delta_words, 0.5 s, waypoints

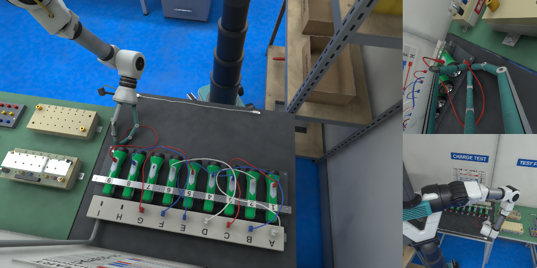R -306 781 329, -21 53 -82, 13 85 51, 10, tips 0 -13 200, 9 5 199, -9 5 199. Base. Camera 1594, 0 91 42, 100 0 0

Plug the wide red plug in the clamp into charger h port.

R right 0 close 10t500509498i491495498m509495498 B500500500
